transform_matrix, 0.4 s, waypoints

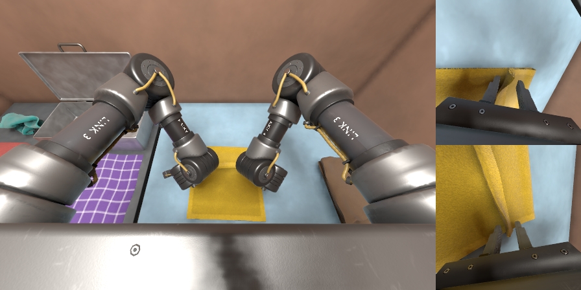R 413 -161 887, 56 -2 -83, 83 -2 56, 28. L 419 93 887, 56 -2 -83, 83 -2 56, 36. Base. Head 0 57. Camera 121 0 1502, 54 0 -84, 0 -100 0
right matrix: 0.028 0.828 0.560 0.413 1.000 -0.021 -0.020 -0.161 -0.005 0.560 -0.828 0.887; gripper: 0.028
left matrix: 0.027 0.828 0.560 0.419 1.000 -0.022 -0.016 0.093 -0.001 0.560 -0.829 0.887; gripper: 0.036
base: 0.000 0.000 0.000
head: 0.002 0.998

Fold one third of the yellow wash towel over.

right matrix: 0.027 0.890 0.455 0.397 1.000 -0.022 -0.017 -0.161 -0.005 0.455 -0.891 0.916; gripper: 0.043
left matrix: 0.026 0.890 0.455 0.404 1.000 -0.025 -0.009 0.094 0.003 0.455 -0.891 0.916; gripper: 0.042
